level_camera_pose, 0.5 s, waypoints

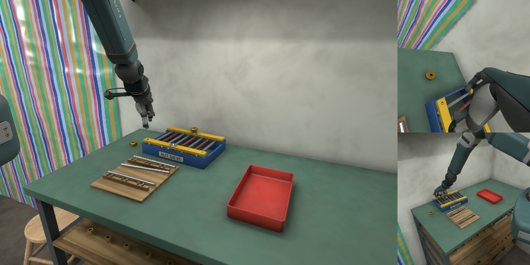R -176 285 826, 18 98 0, 0 0 100, 32, tips 16 13 112, 16 77 109, 6 43 75. Base. Camera 393, 0 36 93, 100 0 0
R456571457518598500500500600032t500500500i500500500m500500500 B500500500

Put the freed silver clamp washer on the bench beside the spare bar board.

R484575440503600499539500592023t500507494i500496498
